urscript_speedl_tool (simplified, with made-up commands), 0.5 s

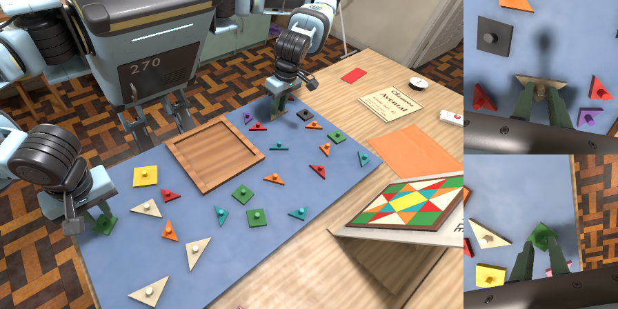R -259 505 228, 0 100 0, -80 0 -60, 22. L 171 526 620, 0 100 -1, -80 -1 -59, 22. Base. Camera 578, 3 78 63, 100 -4 0

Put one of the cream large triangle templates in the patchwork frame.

right: speedl(in_tool([0.000, 0.000, 0.000, 0.00, 0.00, 0.00]), a=5)
right: rq_move(203)
left: speedl(in_tool([0.000, 0.000, 0.000, 0.00, 0.00, 0.00]), a=5)
left: rq_move(254)
set_base([0.000, 0.000, 0.000])
